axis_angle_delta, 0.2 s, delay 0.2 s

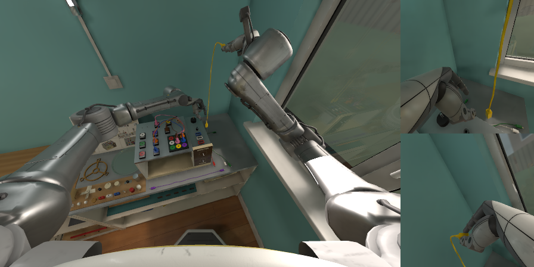R 679 -99 1480, 72 58 -39, 67 -72 16, 2, tips 16 36 134, 18 60 135, 7 49 69, -11 46 61. L 755 -15 1092, -24 -42 -87, -87 50 0, 22, tips 14 -24 134, 16 -77 135, 7 -47 80, -11 -44 71. Base. Head 0 49. Camera 136 0 1635, 66 0 -75, 0 -100 0

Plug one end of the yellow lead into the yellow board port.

right position: 0.0 0.0 0.0; gripper: 0.0; thumb: 0.3 0.8 -0.2; index: 0.1 -0.8 -0.3; middle: 0.0 0.0 0.0; ring: 0.0 0.0 0.0
left gripper: 2.2; thumb: 0.0 0.0 0.0; index: 0.0 0.0 0.1; middle: 0.0 0.0 0.0; ring: 0.0 0.0 0.0
base: 0.0 0.0 0.0
head: -0.1 0.0
